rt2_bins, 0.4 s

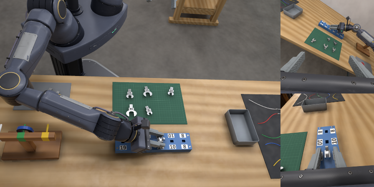R 675 -284 44, 66 54 -53, 64 -77 0, 29. L 383 85 275, 52 -65 -56, -55 -75 36, 110. Camera 714 -632 806, -23 50 -83, 80 58 13

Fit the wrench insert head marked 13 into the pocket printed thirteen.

0 128 128 128 128 128 128 255 128 128 128 128 128 128 0
